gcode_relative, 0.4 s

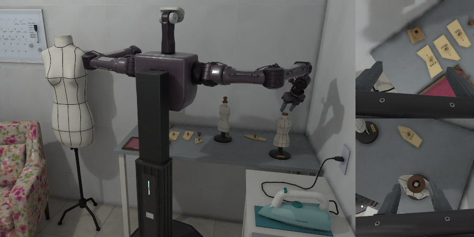R 424 -566 298, 37 31 -87, 65 -76 0, 48. L 401 330 318, 35 -15 -92, -43 -90 -1, 110. Base. Camera -1283 -713 816, 84 42 -34, 44 -90 0

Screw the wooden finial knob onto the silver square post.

T1 G91 G1 X-49.6 Y31.8 Z5.3 A-1.6 B2.3 C5.4 S41.9
